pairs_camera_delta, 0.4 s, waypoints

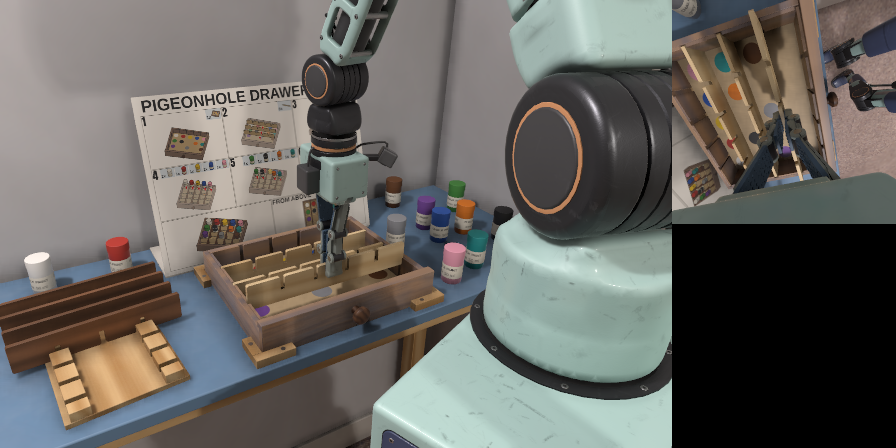R -7 59 816, -2 89 45, 51 39 -77, 5. Camera 489, 2 -90 -44

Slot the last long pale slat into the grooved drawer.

position x=+0 y=+5 z=+2 rotation rx=+0.0 ry=+0.1 rz=+0.1 grip=-5
